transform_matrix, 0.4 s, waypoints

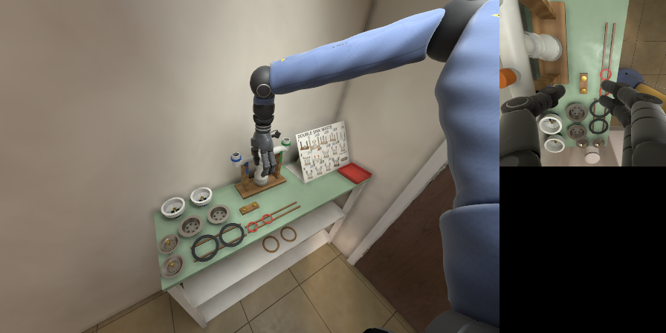R 719 -146 250, -2 -1 -100, -95 -31 2, 62, tips 0 -43 177, 15 42 178, -15 41 178. Base. Head -8 38. Camera 142 -16 717, 78 -10 -62, -13 -99 0
matrix: 0.310 -0.951 -0.019 0.719 -0.951 -0.310 -0.008 -0.146 0.001 0.020 -1.000 0.250; gripper: 0.062; thumb: 0.000 -0.043 0.177; index: 0.015 0.042 0.178; middle: -0.015 0.041 0.178
base: 0.000 0.000 0.000
head: -0.133 0.663

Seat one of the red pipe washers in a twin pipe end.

matrix: 0.344 -0.939 -0.004 0.643 -0.939 -0.344 -0.002 -0.156 0.000 0.005 -1.000 0.118; middle: -0.015 0.042 0.178
head: -0.132 0.663
